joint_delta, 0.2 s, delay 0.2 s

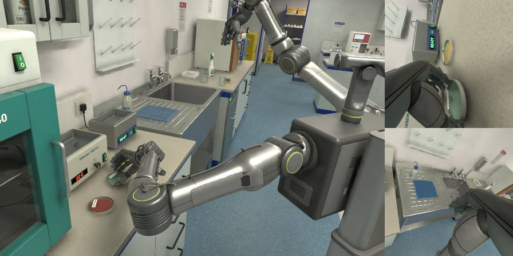R joints 120 4 36 13 -114 29, 709 70 552, 0 0 -100, 100 0 0, 114, tips 18 -13 147, 25 124 148, 5 125 149, -15 125 145, -33 123 122. L joints -7 79 118 29 -56 12, 541 674 27, 22 63 -74, -96 28 -5, 83, tips 18 -6 148, 26 -110 149, 5 -103 149, -15 -102 145, -32 -104 130. Torso joints 665. Camera -488 886 694, 81 -43 -39, -44 -89 7

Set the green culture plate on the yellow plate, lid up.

R500500499500500500500 L495551508525509533485t500491500i499510501m500501499r500500500l500501500
